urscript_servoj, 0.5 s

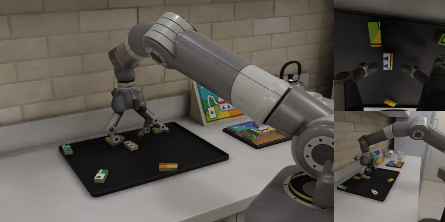R joints -8 61 -46 65 16 83 53, 729 -190 38, -2 -3 -100, -37 -93 4, 51, tips 0 -38 161, 30 122 160, 0 37 162, -30 122 160. Torso joints 771. Base. Camera -93 733 562, 55 -76 -33, -81 -58 -1
servoj([-0.1364, 1.0570, -0.7961, 1.1358, 0.2728, 1.4400, 0.9250])
rq_move(169)
set_thumb([0.000, -0.038, 0.161])
set_index([0.030, 0.122, 0.160])
set_middle([0.000, 0.037, 0.162])
set_ring([-0.030, 0.122, 0.160])
set_torso([0.771])
set_base([0.000, 0.000, 0.0000])

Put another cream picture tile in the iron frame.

servoj([-0.1417, 1.0559, -0.7921, 1.1422, 0.2806, 1.4227, 0.9218])
set_index([0.030, 0.126, 0.156])
set_middle([0.000, 0.036, 0.162])
set_ring([-0.030, 0.126, 0.156])
set_base([0.000, 0.000, -0.0005])
